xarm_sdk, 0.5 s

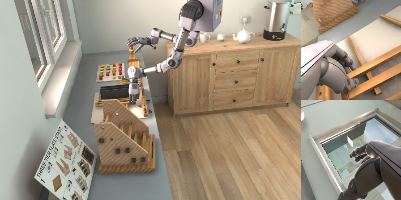R 597 -7 284, 64 57 -51, 2 66 75, 96, tips 15 -12 123, 26 105 124, 5 106 125, -16 106 122, -40 102 103. L 426 398 35, 12 7 -99, 49 -87 0, 17, tips 15 -31 125, 22 -63 125, 5 -63 125, -11 -40 66, -27 -38 60. Base. Camera -491 1966 1083, 38 -78 -50, -91 -41 -6
right.set_servo_cartesian([597.0, -7.4, 284.4, 124.2, 24.1, 147.4])
right.set_gripper_position(850)
right.move_thumb(15.0, -12.1, 123.1)
right.move_index(25.9, 105.5, 124.4)
right.move_middle(5.0, 106.4, 125.3)
right.move_ring(-16.1, 106.2, 121.7)
right.move_little(-39.7, 102.0, 103.2)
left.set_servo_cartesian([425.7, 398.3, 34.6, -179.9, -8.1, 29.6])
left.set_gripper_position(155)
left.move_thumb(14.6, -30.6, 124.5)
left.move_index(21.9, -63.4, 125.3)
left.move_middle(5.0, -62.8, 125.1)
left.move_ring(-11.3, -39.9, 66.2)
left.move_little(-27.0, -37.6, 59.7)
base.move(0.0, 0.0, 0.0)

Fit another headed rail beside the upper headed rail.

right.set_servo_cartesian([597.0, -7.5, 284.4, 124.2, 24.1, 147.4])
right.move_thumb(15.0, -12.0, 123.1)
right.move_index(25.9, 105.4, 124.4)
right.move_ring(-16.1, 106.2, 121.8)
left.set_servo_cartesian([425.4, 398.4, 34.7, -179.9, -8.1, 29.6])
left.set_gripper_position(0)
left.move_thumb(15.4, -42.6, 122.1)
left.move_index(21.6, -57.1, 124.5)
left.move_middle(5.0, -57.1, 123.6)
left.move_ring(-11.3, -40.0, 66.5)
left.move_little(-27.1, -37.0, 59.4)
base.move(-0.1, 0.1, 0.0)
